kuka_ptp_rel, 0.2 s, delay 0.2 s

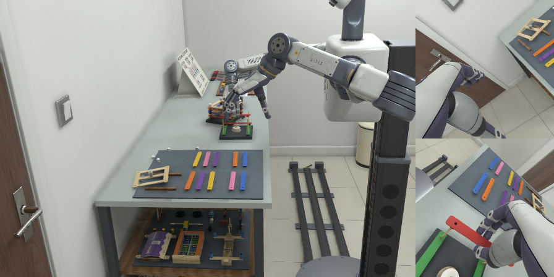R joints 73 62 -83 79 122 -77 -87, 514 -335 128, -2 1 -100, -13 99 2, 15, tips 15 32 124, 24 63 126, 7 61 126, -10 40 63, -22 40 57. L joints 67 106 -40 133 94 -74 33, 374 388 368, 0 0 -100, -100 0 0, 96, tips 15 12 123, 21 -106 124, 4 -106 125, -13 -107 122, -28 -104 102. Torso joints 747. Base. Camera 236 1556 761, 20 -91 -37, -98 -20 -6

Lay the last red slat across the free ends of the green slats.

R: PTP_REL {A1 -0.25, A2 -0.10, A3 0.00, A4 -0.25, A5 -0.01, A6 0.09, A7 -0.26}
R: GRIP(0.7)
L: PTP_REL {A1 -0.10, A2 -0.22, A3 0.06, A4 -0.09, A5 -0.13, A6 -0.11, A7 0.06}
